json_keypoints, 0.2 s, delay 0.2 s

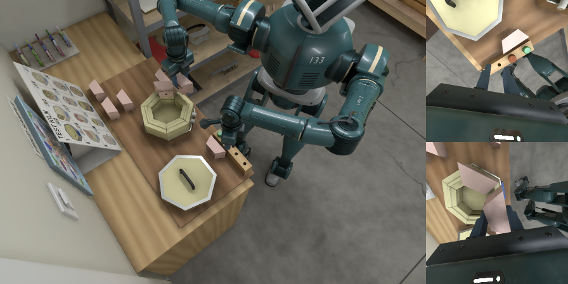R 275 -361 1033, 0 0 -100, -95 31 0, 39. L 401 -88 992, 0 0 -100, -95 -33 0, 27. Base. Camera 831 69 1872, -41 -21 -89, -48 88 2
{"right": {"points": [274.9, -361.0, 1152.9, 303.4, -370.1, 1033.0, 247.0, -351.6, 1032.9]}, "left": {"points": [400.6, -88.2, 1112.1, 379.1, -95.8, 992.0, 423.3, -80.6, 992.2]}, "base": [0.0, 0.0, 0.000]}

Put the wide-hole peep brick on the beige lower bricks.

{"right": {"points": [275.9, -362.4, 1122.6, 299.1, -369.7, 1002.5, 252.5, -354.0, 1002.6]}, "base": [0.1, -0.1, 0.000]}
